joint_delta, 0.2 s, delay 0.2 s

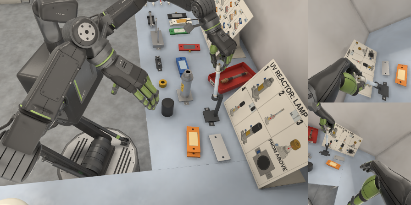R joints 142 46 -84 108 -75 103 -116, 360 -170 416, 0 0 -100, 100 0 0, 96, tips 15 -12 123, 21 106 124, 4 106 125, -13 107 122, -28 104 102. L joints 126 35 -109 80 109 -56 15, 589 129 303, 8 -7 -99, -87 49 -11, 5, tips 15 -31 124, 16 -58 125, 7 -44 64, -10 -41 57, -21 -40 52. Torso joints 306. Base. Camera 524 -582 937, -16 60 -78, 97 25 0

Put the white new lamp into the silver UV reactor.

R501500500500500500501500 L584543497548499409579495t502485495i502514495m500499499r499497499l500499499
